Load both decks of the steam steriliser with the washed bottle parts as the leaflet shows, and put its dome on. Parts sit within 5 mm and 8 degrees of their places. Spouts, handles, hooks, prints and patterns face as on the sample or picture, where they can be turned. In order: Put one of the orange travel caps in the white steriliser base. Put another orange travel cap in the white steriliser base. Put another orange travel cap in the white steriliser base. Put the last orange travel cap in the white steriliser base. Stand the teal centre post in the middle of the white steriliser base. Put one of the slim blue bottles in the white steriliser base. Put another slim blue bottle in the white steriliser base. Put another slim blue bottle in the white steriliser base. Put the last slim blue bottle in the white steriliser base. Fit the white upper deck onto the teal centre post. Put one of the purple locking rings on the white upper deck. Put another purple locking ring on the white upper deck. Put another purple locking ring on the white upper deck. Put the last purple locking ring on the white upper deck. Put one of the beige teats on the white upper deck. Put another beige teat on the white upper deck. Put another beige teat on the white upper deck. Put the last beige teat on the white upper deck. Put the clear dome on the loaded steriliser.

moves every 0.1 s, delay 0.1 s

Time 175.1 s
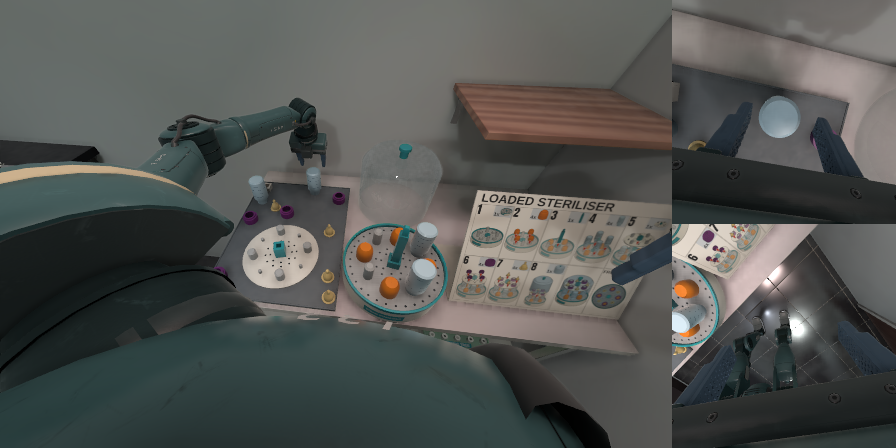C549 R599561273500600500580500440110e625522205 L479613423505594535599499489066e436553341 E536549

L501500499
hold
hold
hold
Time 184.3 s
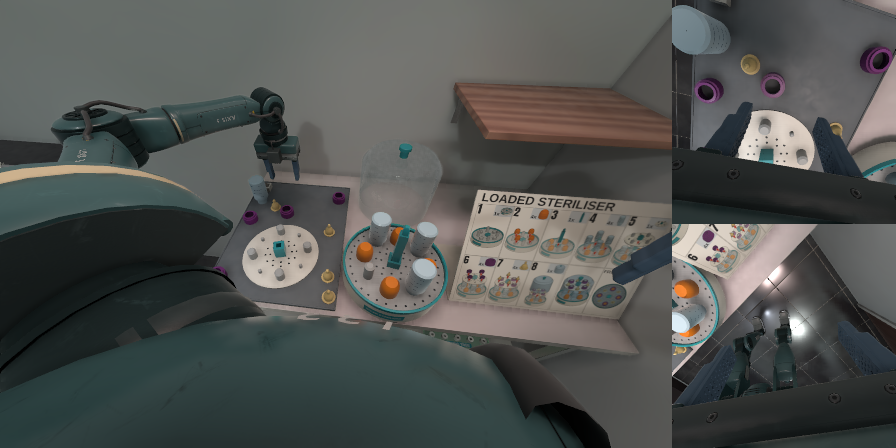C549 R599561273500600500580500440110e625522205 L458605393501600508600500495066e411544330 E536549

L464504522497484500500
L460505524497485500500
L458507525497488500500
L459512524498493500500
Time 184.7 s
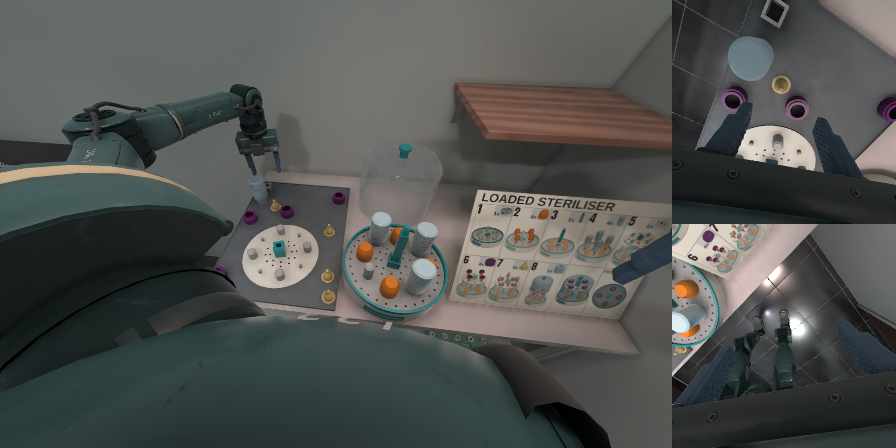C549 R599561273500600500580500440110e625522205 L441606402501600502598499519066e413545331 E536549

L468515519500497500500
L482516511
L493512505
L498505502
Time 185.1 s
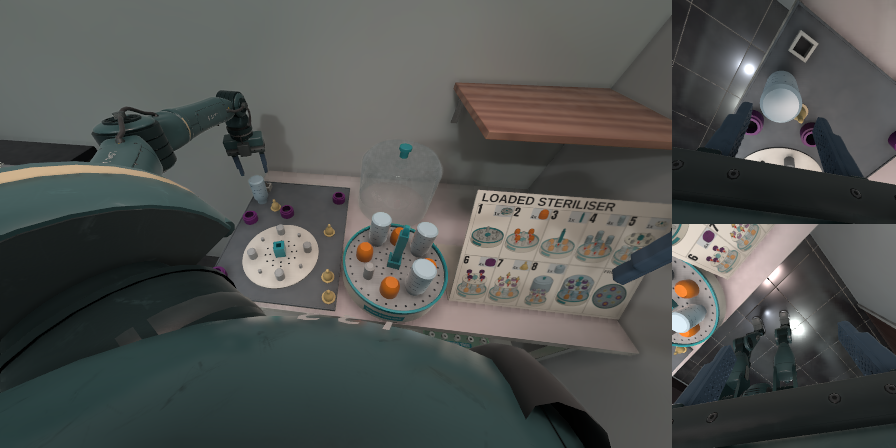C549 R599561273500600500580500440110e625522205 L430613409501600501597499524066e418548335 E536549

hold
hold
L499506501
L498513501500500501500
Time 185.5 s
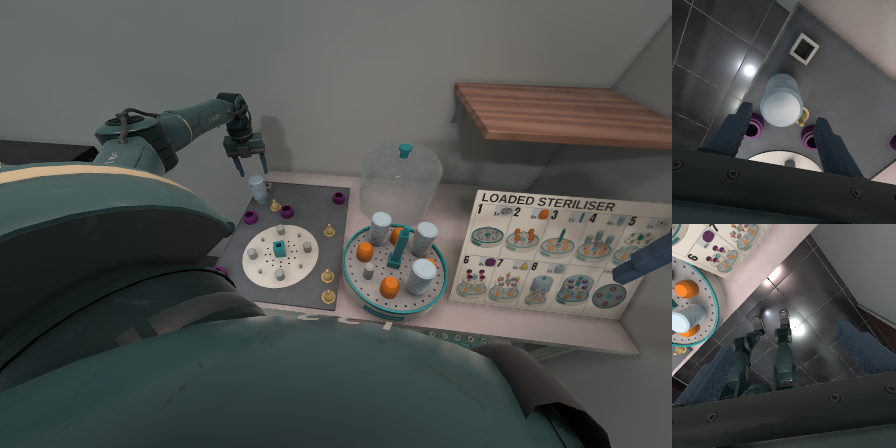C549 R599561273500600500580500440110e625522205 L430614409501600502597499524066e419548335 E536549

L498520500
L499524500
L500521500
L501514500
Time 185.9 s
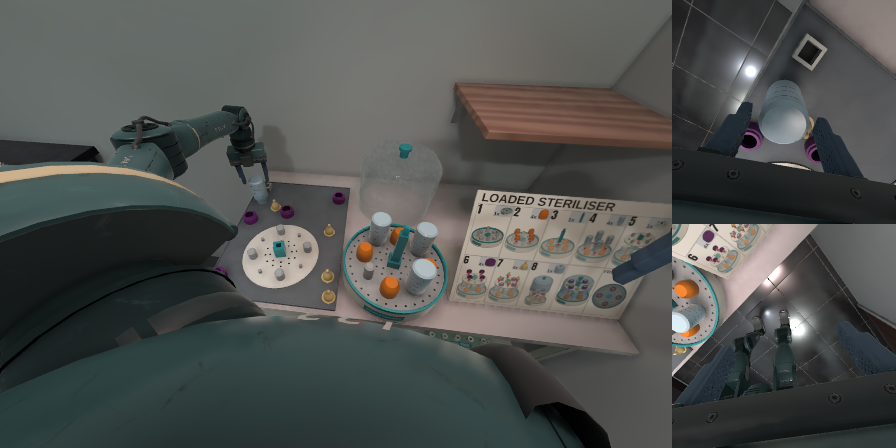C549 R599561273500600500580500440110e625522205 L429623409500600501597500523066e421551336 E536549

L500507500
hold
hold
hold
